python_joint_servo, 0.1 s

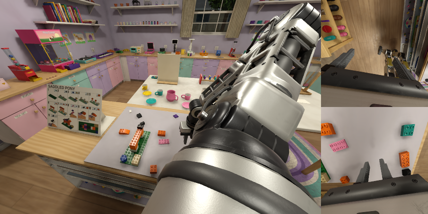R joints 26 122 -82 135 -108 34 84, 141 -436 101, 0 0 -100, -85 -52 0, 29. L joints -5 115 19 107 117 -95 23, 351 395 376, 0 0 -100, 0 -100 0, 110. Torso joints 431. Base. Head -58 36. Camera 86 -74 560, 43 -69 -59, -85 -53 0
right.servo_j([0.450, 2.126, -1.438, 2.365, -1.877, 0.590, 1.471])
right.gripper.move(0.029)
left.servo_j([-0.092, 2.001, 0.330, 1.859, 2.048, -1.651, 0.400])
left.gripper.move(0.110)
torso.move(0.431)
base.move(0.000, 0.000, 0.000)
head.move(-1.014, 0.627)

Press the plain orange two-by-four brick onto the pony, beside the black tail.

right.servo_j([0.463, 2.154, -1.726, 2.341, -2.131, 0.398, 1.490])
left.servo_j([-0.091, 2.002, 0.331, 1.859, 2.048, -1.652, 0.400])
head.move(-1.012, 0.627)
